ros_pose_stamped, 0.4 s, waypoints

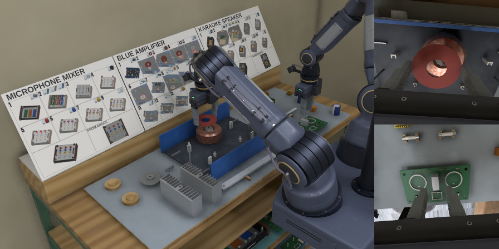R 367 -291 937, 0 0 -100, -1 -100 0, 31. L 582 45 964, 0 1 -100, -2 -100 -1, 83. Base. Camera -377 949 1730, 65 -55 -51, -67 -74 -6
right_pose: {position: {x: 0.3669, y: -0.2912, z: 0.9369}, orientation: {x: -1.000, y: 0.004, z: -0.001, w: 0.000}}
right_gripper: {position: 0.0307}
left_pose: {position: {x: 0.5821, y: 0.0453, z: 0.9637}, orientation: {x: -1.000, y: 0.011, z: 0.001, w: 0.005}}
left_gripper: {position: 0.0827}
base: {forward: 0.0000, left: 0.0000, turn_left: 0.000}

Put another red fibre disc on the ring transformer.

right_pose: {position: {x: 0.3669, y: -0.2910, z: 0.9370}, orientation: {x: -1.000, y: 0.004, z: -0.001, w: 0.000}}
left_pose: {position: {x: 0.5804, y: 0.0312, z: 0.9377}, orientation: {x: -1.000, y: 0.011, z: 0.000, w: 0.003}}
left_gripper: {position: 0.0728}
base: {forward: 0.0002, left: -0.0001, turn_left: 0.000}
